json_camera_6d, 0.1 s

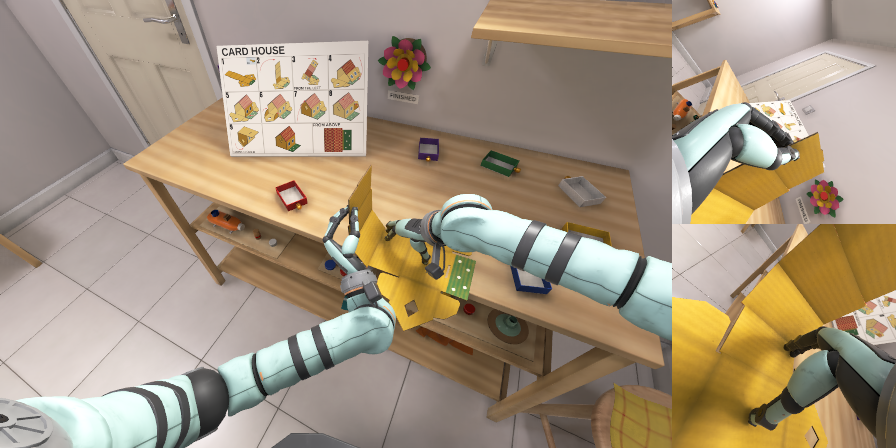R 155 53 653, 16 54 82, -71 -52 48, 81, tips 13 -8 102, 18 89 104, 3 90 105. L 28 -22 553, 34 -93 16, 90 26 -36, 0, tips 14 -35 104, 17 -44 105, 7 -44 105. Base. Camera 548, -5 -65 -75
{"right": {"position": [0.155, 0.053, 0.653], "rotation": [-0.685, 0.663, -0.303, -0.711, -0.515, 0.479], "gripper": 0.081, "thumb": [0.013, -0.008, 0.102], "index": [0.018, 0.089, 0.104], "middle": [0.003, 0.090, 0.105]}, "left": {"position": [0.028, -0.022, 0.553], "rotation": [-0.290, -0.263, -0.920, 0.896, 0.263, -0.358], "gripper": 0.000, "thumb": [0.014, -0.035, 0.104], "index": [0.017, -0.044, 0.105], "middle": [0.007, -0.044, 0.105]}, "base": [0.000, 0.000, 0.000]}

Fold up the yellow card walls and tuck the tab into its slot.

{"right": {"position": [0.156, 0.055, 0.656], "rotation": [-0.685, 0.662, -0.303, -0.711, -0.519, 0.474], "gripper": 0.081, "thumb": [0.013, -0.005, 0.103], "index": [0.018, 0.090, 0.104], "middle": [0.003, 0.089, 0.106]}, "left": {"position": [0.037, -0.017, 0.554], "rotation": [-0.144, -0.206, -0.968, 0.894, 0.392, -0.216], "gripper": 0.000, "thumb": [0.018, -0.063, 0.089], "index": [0.016, -0.027, 0.096], "middle": [0.004, -0.031, 0.098]}, "base": [0.000, 0.000, 0.000]}
